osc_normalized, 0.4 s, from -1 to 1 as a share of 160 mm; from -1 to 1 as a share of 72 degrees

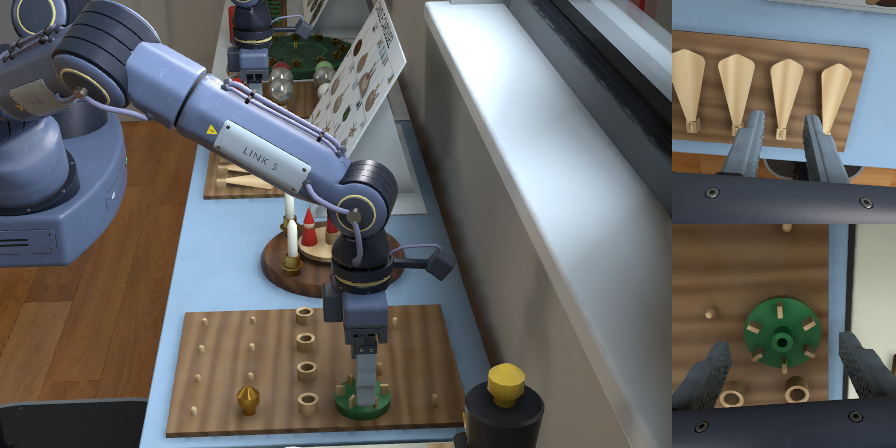R 524 -522 55, 0 0 -100, -1 -100 0, 84. L 393 185 124, 0 0 -100, 0 -100 0, 30. Base. Camera 442 -1518 743, 5 90 -44, 100 -6 -1

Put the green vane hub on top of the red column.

[0.003, 0.012, -0.052, 0.000, 0.000, 0.000, -0.52, 0.000, 0.000, 0.000, 0.000, 0.000, 0.000, 0.45, 0.000, 0.000, 0.000]
